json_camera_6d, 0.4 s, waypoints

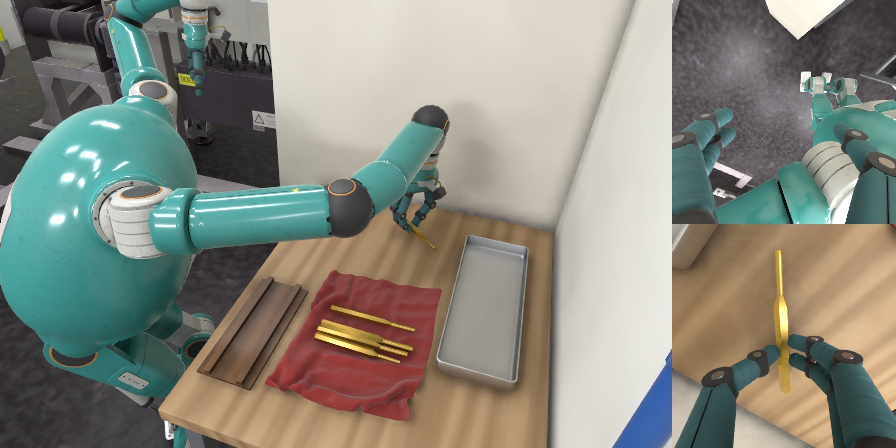R 166 -4 1111, -7 82 57, -88 21 -42, 8, tips 0 -13 145, 12 12 146, -12 12 147. L -349 -359 1271, -10 81 57, 25 58 -78, 106, tips 0 62 145, 12 -61 146, -12 -61 146. Base. Camera 1583, 1 -80 -60
{"right": {"position": [0.166, -0.004, 1.111], "rotation": [0.468, 0.534, -0.704, -0.881, 0.215, -0.423], "gripper": 0.008, "thumb": [0.000, -0.013, 0.145], "index": [0.012, 0.012, 0.146], "middle": [-0.012, 0.012, 0.147]}, "left": {"position": [-0.349, -0.359, 1.271], "rotation": [0.962, -0.064, 0.266, 0.253, 0.577, -0.777], "gripper": 0.106, "thumb": [0.000, 0.062, 0.145], "index": [0.012, -0.061, 0.146], "middle": [-0.012, -0.061, 0.146]}, "base": [0.000, 0.000, 0.000]}

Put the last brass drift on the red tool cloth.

{"right": {"position": [0.112, 0.056, 1.024], "rotation": [0.804, 0.370, -0.466, -0.593, 0.439, -0.675], "gripper": 0.000, "thumb": [0.000, 0.009, 0.133], "index": [0.012, -0.005, 0.138], "middle": [-0.012, -0.007, 0.138]}, "left": {"position": [-0.349, -0.359, 1.271], "rotation": [0.962, -0.064, 0.266, 0.253, 0.577, -0.777], "gripper": 0.107, "thumb": [0.000, 0.063, 0.145], "index": [0.012, -0.061, 0.147], "middle": [-0.012, -0.061, 0.146]}, "base": [0.000, 0.000, 0.000]}
